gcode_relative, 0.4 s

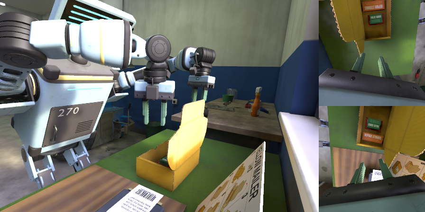R 579 -48 239, -4 11 -99, 92 39 1, 41. L 602 258 260, -2 -10 -99, -94 34 -2, 39. Base. Camera 863 -469 375, -53 83 -18, 84 54 5

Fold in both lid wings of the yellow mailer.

T1 G91 G1 X52.3 Y-3.6 Z17.8 A1.3 B2.0 C-20.4 S40.9
T2 G91 G1 X38.2 Y-5.8 Z0.2 A-2.0 B3.3 C15.6 S39.2
